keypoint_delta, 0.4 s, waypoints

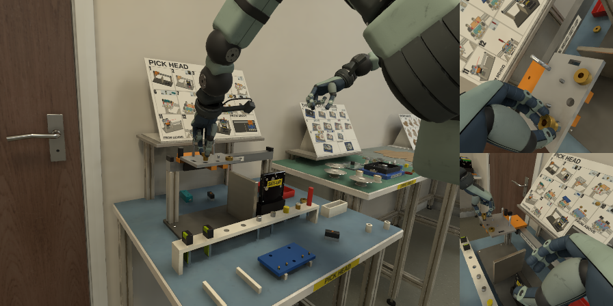R 283 10 830, -24 82 -52, -91 0 41, 29, tips 12 18 105, 20 60 105, 5 61 105, -8 34 55. L -55 141 667, -1 100 0, 35 0 -93, 14, tips 12 -26 104, 20 -52 106, 5 -52 105, -9 -36 47. Base. Camera 401, 1 21 98, 100 -5 0

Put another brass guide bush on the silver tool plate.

R500500500504500499496500503t500500499m500500500r500500500 L499502497497500518506499492t501487496i498508497m500506498r500500500 B500500500
